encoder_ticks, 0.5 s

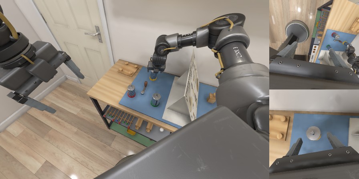R joints 101 48 -122 100 -63 -27 -6, 595 -442 109, 41 -28 -87, -56 -83 0, 85. L joints 152 17 -119 124 -34 38 -115, 373 59 396, 2 -20 -98, 61 -78 18, 110. Torso joints 738. Base. Camera 118 -35 629, 57 -28 -77, -45 -90 0
3200,2594,661,3188,1334,1746,1982,85,3777,2237,695,3459,1657,2485,745,110,738,0,0,2048

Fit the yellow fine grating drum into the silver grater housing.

3142,2580,658,3104,1403,1747,1917,48,3778,2238,696,3460,1657,2484,745,110,738,0,0,2048
